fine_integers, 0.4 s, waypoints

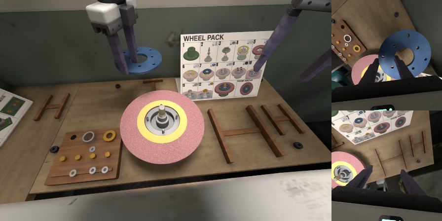R 370 -320 301, 0 0 -100, -45 -89 0, 96. L 516 81 245, 0 1 -100, 90 -44 0, 55. Base. Head -5 54. Camera 143 -7 482, 58 -6 -81, -9 -100 0
37029,-32002,30112,30573,-7208,7,9628,51552,8136,24500,-26604,-16563,-121,5474,0,0,0,-946,9434

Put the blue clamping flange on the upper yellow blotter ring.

36971,-31999,30154,30569,-7205,34,9628,43199,6339,26818,-27183,-15677,-129,4472,-9,-1,0,-961,9434
